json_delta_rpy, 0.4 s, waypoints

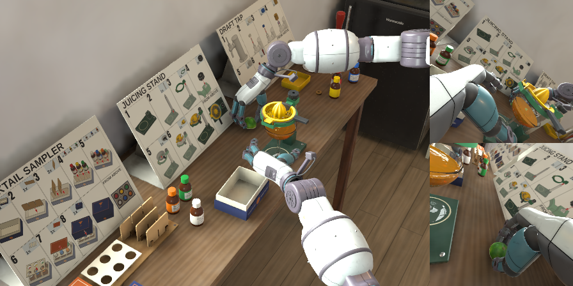R 812 -356 30, -1 0 -100, 71 70 0, 34, tips 22 28 153, 34 82 154, 9 82 154. L 668 -121 121, 7 -96 -29, -100 -7 1, 106, tips 21 6 153, 33 -121 154, 9 -121 154. Base. Camera 423 1129 1163, 26 -74 -63, -95 -33 0

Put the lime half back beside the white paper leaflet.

{"right": {"position": {"x": -0.1, "y": 0.1, "z": -2.3}, "grip": 0.16, "thumb": {"thumb_x": 1.3, "thumb_y": 24.3, "thumb_z": -6.0}, "index": {"index_x": -1.5, "index_y": -10.4, "index_z": -2.7}, "middle": {"middle_x": -0.6, "middle_y": -12.3, "middle_z": -4.6}}, "left": {"position": {"x": -0.1, "y": 0.1, "z": -0.7}, "grip": 0.90, "thumb": {"thumb_x": 0.0, "thumb_y": 0.2, "thumb_z": 0.0}, "index": {"index_x": 0.1, "index_y": 0.1, "index_z": 0.0}, "middle": {"middle_x": -0.3, "middle_y": -0.6, "middle_z": 0.4}}, "base": {"forward": -0.1, "left": 0.0, "turn_left": 0.0}}
